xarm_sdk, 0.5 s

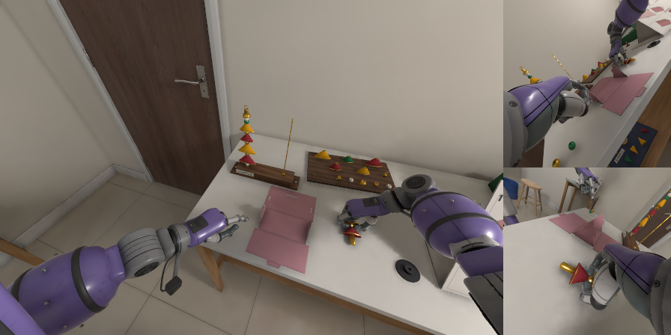R 526 -217 -2, -11 9 -99, 2 100 9, 3, tips 18 33 106, 19 60 107, 6 44 72, -10 40 64. L 387 144 66, 35 -24 -91, -74 52 -42, 0, tips 33 -78 94, 29 -109 121, 5 -40 64, -10 -38 59. Base. Camera 155 19 565, 70 17 -69, 23 -97 0
right.set_servo_cartesian([525.6, -217.4, -1.9, 175.0, -6.2, 179.3])
right.set_gripper_position(31)
right.move_thumb(17.8, 33.3, 105.7)
right.move_index(18.5, 59.7, 107.2)
right.move_middle(6.3, 43.7, 72.1)
right.move_ring(-10.1, 40.4, 63.9)
left.set_servo_cartesian([386.6, 144.2, 66.1, -154.9, -0.2, -124.9])
left.set_gripper_position(0)
left.move_thumb(32.9, -78.2, 94.4)
left.move_index(28.7, -109.3, 121.3)
left.move_middle(5.4, -40.0, 64.1)
left.move_ring(-10.1, -37.8, 58.7)
base.move(0.0, 0.0, 0.0)

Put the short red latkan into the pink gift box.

right.set_servo_cartesian([525.2, -212.7, 39.1, 172.8, -5.4, 174.2])
right.set_gripper_position(1)
right.move_thumb(18.4, 37.9, 104.3)
right.move_index(18.6, 54.3, 105.3)
right.move_middle(6.3, 43.8, 66.3)
right.move_ring(-10.1, 41.5, 58.4)
left.set_servo_cartesian([386.6, 143.9, 66.0, -154.9, -0.2, -124.9])
left.move_thumb(32.9, -77.5, 94.0)
left.move_index(28.7, -109.5, 121.2)
left.move_ring(-10.1, -37.8, 59.2)
base.move(0.1, 0.0, 0.0)
